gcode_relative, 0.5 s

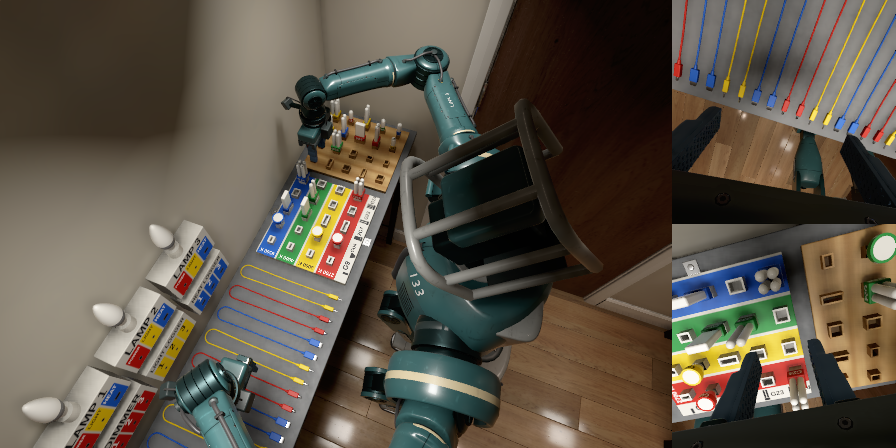R 442 -342 184, 0 0 -100, -11 -99 0, 44. L 394 314 234, 0 0 -100, 0 -100 0, 110. Base. Camera 169 322 1045, 16 -46 -87, -96 -27 -4

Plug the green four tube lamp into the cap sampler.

T1 G91 G1 X-8.3 Y-106.1 Z-33.1
